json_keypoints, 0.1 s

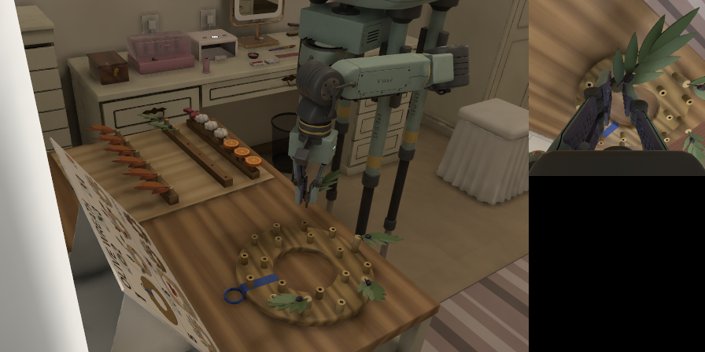R 593 245 116, 0 1 -100, -35 94 1, 14. Base. Camera 1293 722 672, -65 -55 -52, -67 74 5
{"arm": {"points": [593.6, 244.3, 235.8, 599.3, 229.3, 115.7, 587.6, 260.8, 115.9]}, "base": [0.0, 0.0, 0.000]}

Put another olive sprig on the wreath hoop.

{"arm": {"points": [592.6, 243.9, 219.8, 595.9, 235.3, 99.7, 589.1, 254.2, 99.9]}, "base": [-0.2, -0.1, 0.000]}
